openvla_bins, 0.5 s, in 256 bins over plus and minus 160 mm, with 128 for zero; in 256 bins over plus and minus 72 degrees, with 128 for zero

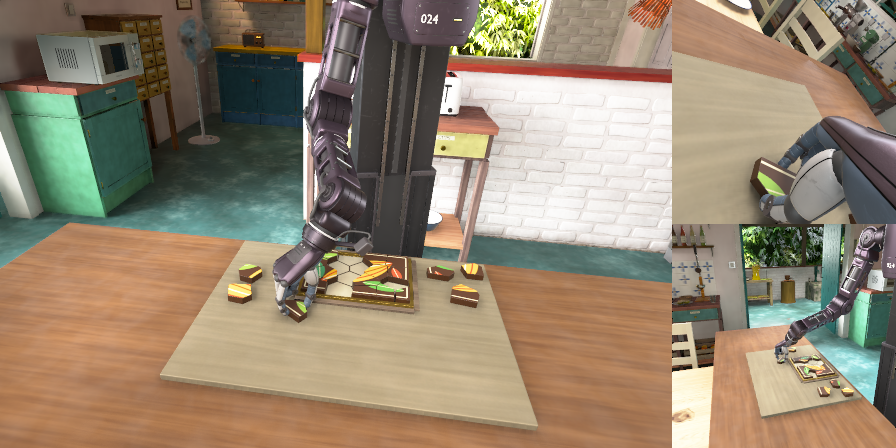R -70 144 711, -3 88 48, -85 23 -48, 17, tips 13 18 104, 13 59 105, 6 37 57, -8 34 52, -17 33 47. Base. Camera 497, 4 -88 -48

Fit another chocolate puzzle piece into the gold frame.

129 108 117 128 123 125 7 128 130 128 129 127 128 128 128 125 128 129 126 127 129 126 128 128 128
